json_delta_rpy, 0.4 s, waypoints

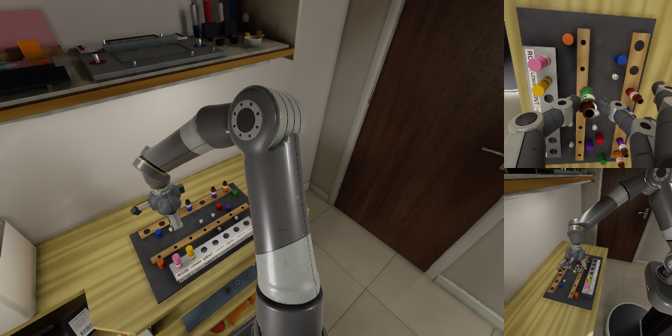R 591 63 165, 8 1 -100, 99 7 8, 18, tips 0 -22 175, 30 99 175, 0 20 177, -30 99 175. Base. Camera 11 109 841, 64 -42 -65, -56 -83 0

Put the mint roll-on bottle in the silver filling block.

{"arm": {"position": {"x": -79.5, "y": -57.4, "z": -14.4}, "rotation": {"roll": 0.0, "pitch": 0.6, "yaw": 0.0}, "grip": 0.02, "thumb": {"thumb_x": 0.0, "thumb_y": 8.1, "thumb_z": -3.2}, "index": {"index_x": 0.0, "index_y": -0.2, "index_z": 0.1}, "middle": {"middle_x": 0.0, "middle_y": -14.0, "middle_z": -5.0}, "ring": {"ring_x": 0.0, "ring_y": -0.2, "ring_z": 0.1}}, "base": {"forward": 0.1, "left": 0.0, "turn_left": 0.0}}
